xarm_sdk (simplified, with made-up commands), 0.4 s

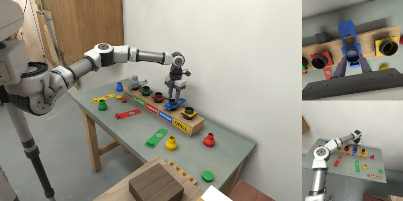R 867 150 141, 0 0 -100, 40 -92 0, 37. Base. Camera 416 -662 640, 32 81 -49, 94 -35 3
arm.set_servo_cartesian([867.3, 149.9, 141.1, 179.7, -0.2, 23.6])
arm.set_gripper_position(284)
base.move(0.0, 0.0, 0.0)

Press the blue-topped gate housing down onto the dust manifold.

arm.set_servo_cartesian([867.2, 150.0, 128.9, 179.7, -0.3, 23.5])
base.move(0.1, 0.0, 0.0)
